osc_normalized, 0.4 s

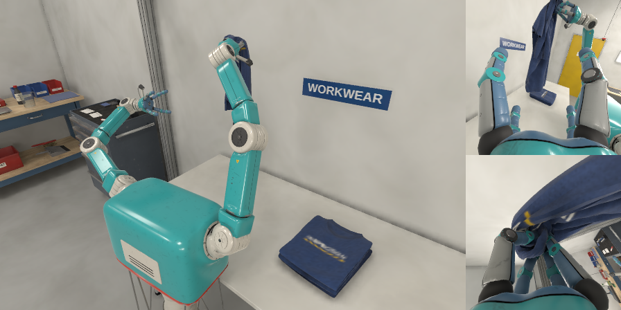R 477 2 849, 90 44 -1, -41 85 -33, 7, tips 0 -19 120, 10 0 129, 0 2 126, -6 0 122. L 423 400 581, 22 -96 17, -55 2 84, 126, tips 0 73 123, 73 0 123, 0 -73 123, -73 0 123. Base. Camera -490 -671 1014, 71 51 -48, 56 -83 -4

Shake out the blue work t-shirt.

[0.010, -0.004, -0.231, 0.000, 0.000, 0.000, 1.00, 0.000, 0.000, 0.000, 0.000, 0.000, 0.000, 0.000, 0.000, 0.000, 0.000, 0.000, 0.000, 0.000, 0.000, 0.000, 0.000, 0.000, 0.000, -1.00, 0.000, 0.000, 0.000, 0.000, 0.000, 0.000, 0.000, 0.000, 0.000, 0.000, 0.000, 0.000, 0.000, 0.000, 0.000]
